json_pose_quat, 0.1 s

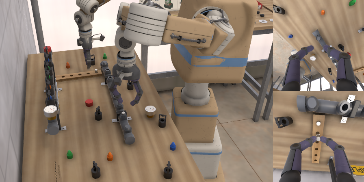R 496 -175 68, 0 0 -100, -32 95 0, 7, tips 0 -13 145, 0 11 146. L 290 272 179, 0 0 -100, 97 -26 0, 27, tips 0 22 146, 0 -21 147. Base. Camera 239 1190 840, 2 -83 -56, -100 -2 1
{"right": {"position": [0.496, -0.175, 0.068], "rotation": [0.001, -0.164, 0.986, -0.002], "gripper": 0.007, "thumb": [0.000, -0.013, 0.145], "index": [0.000, 0.011, 0.146]}, "left": {"position": [0.290, 0.272, 0.179], "rotation": [0.001, 0.794, 0.608, 0.000], "gripper": 0.027, "thumb": [0.000, 0.022, 0.146], "index": [0.000, -0.021, 0.147]}, "base": [0.000, 0.000, 0.000]}

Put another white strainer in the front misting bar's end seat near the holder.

{"right": {"position": [0.474, -0.168, 0.101], "rotation": [0.001, -0.271, 0.963, -0.002], "gripper": 0.000, "thumb": [0.000, -0.003, 0.141], "index": [0.000, -0.004, 0.139]}, "left": {"position": [0.290, 0.272, 0.180], "rotation": [0.000, 0.794, 0.608, 0.001]}}
